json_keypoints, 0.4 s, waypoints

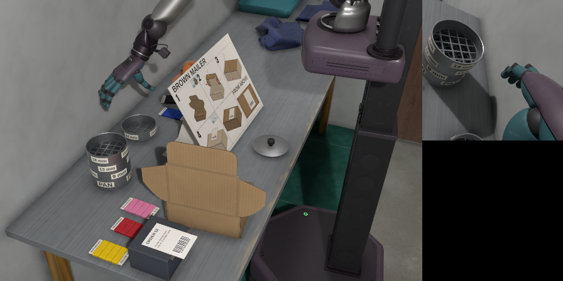R 649 205 178, 0 -1 -100, 61 79 -1, 96, tips 15 -33 109, 22 127 109, 4 128 111, -12 128 108, -30 123 86. Base. Camera 35 1350 956, 24 -77 -59, -96 -29 -1
{"arm": {"points": [648.7, 206.3, 297.6, 613.4, 159.1, 178.0, 684.0, 251.2, 177.1], "thumb": [15.4, -33.5, 109.4], "index": [21.5, 126.8, 109.4], "middle": [3.8, 127.7, 110.7], "ring": [-12.5, 127.7, 107.6], "little": [-30.1, 122.7, 86.3]}, "base": [0.0, 0.0, 0.000]}

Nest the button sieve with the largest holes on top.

{"arm": {"points": [662.5, 139.3, 222.7, 646.8, 83.6, 102.7, 678.2, 195.2, 102.8], "thumb": [15.3, -33.6, 109.2], "middle": [3.9, 127.7, 110.6], "ring": [-12.5, 127.8, 107.5], "little": [-30.0, 123.0, 86.5]}, "base": [0.2, 0.0, 0.000]}
